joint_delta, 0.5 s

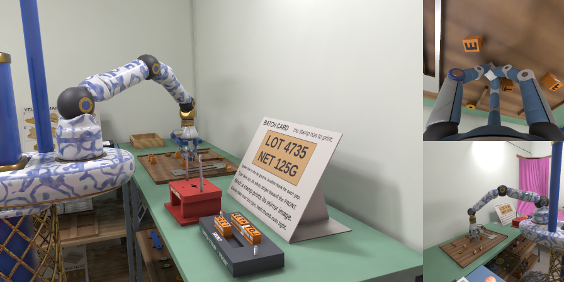R joints -34 64 10 63 -12 54 -39, 522 381 39, 0 0 -100, 9 100 0, 14, tips 0 -18 146, 8 4 142, -13 11 145. Torso joints 579. Base. Camera 102 -1217 422, 31 93 -18, 95 -32 -3

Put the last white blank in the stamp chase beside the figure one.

R501489501503501508500486t500508496i499500499m505489496 B500500500
